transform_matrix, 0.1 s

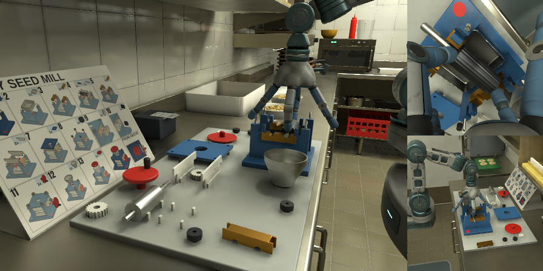R 397 -157 978, 0 0 -100, 2 100 0, 76, tips 0 -47 157, 109 0 151, 0 49 157, -109 0 151. Base. Camera 308 717 1199, 35 -89 -30, -93 -37 1
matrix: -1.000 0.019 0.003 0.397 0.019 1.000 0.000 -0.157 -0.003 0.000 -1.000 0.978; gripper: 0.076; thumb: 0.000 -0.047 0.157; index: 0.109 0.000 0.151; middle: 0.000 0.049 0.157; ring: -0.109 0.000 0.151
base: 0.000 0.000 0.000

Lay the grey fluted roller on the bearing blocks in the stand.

matrix: -1.000 0.020 0.004 0.396 0.020 1.000 -0.001 -0.156 -0.004 -0.001 -1.000 0.978; gripper: 0.061; thumb: 0.000 -0.043 0.156; index: 0.109 0.000 0.150; middle: 0.000 0.042 0.156; ring: -0.109 0.000 0.150
